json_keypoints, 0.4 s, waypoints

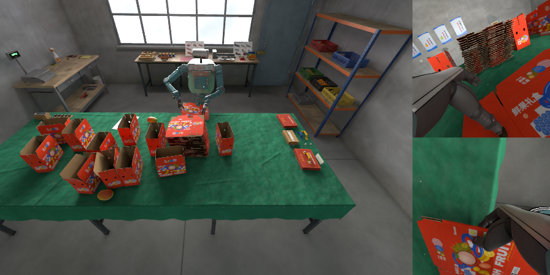R 564 -221 70, 59 74 -31, -10 -32 -94, 5, tips 15 35 124, 21 55 125, 4 55 125. L 665 34 70, 32 -33 -89, -95 -6 -31, 96, tips 15 12 123, 21 -105 124, 4 -106 126. Base. Camera 2488 98 1322, -74 0 -67, -2 100 1
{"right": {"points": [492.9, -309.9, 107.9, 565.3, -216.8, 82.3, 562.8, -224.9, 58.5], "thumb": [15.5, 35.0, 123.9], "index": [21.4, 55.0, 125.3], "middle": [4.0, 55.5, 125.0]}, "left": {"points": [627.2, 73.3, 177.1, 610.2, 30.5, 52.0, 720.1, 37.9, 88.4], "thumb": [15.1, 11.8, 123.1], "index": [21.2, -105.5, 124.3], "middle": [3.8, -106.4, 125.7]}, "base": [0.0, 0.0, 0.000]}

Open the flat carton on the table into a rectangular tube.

{"right": {"points": [500.0, -309.5, 107.7, 572.1, -217.3, 79.5, 570.2, -223.7, 60.7], "thumb": [18.1, 52.1, 117.8], "index": [20.3, 43.1, 120.3], "middle": [4.5, 50.4, 122.9]}, "left": {"points": [635.4, 69.8, 161.1, 617.1, 27.4, 36.1, 727.4, 36.1, 70.8], "thumb": [15.2, 11.9, 123.2], "index": [21.2, -105.8, 123.9], "middle": [3.9, -106.6, 125.7]}, "base": [0.1, 0.0, 0.000]}
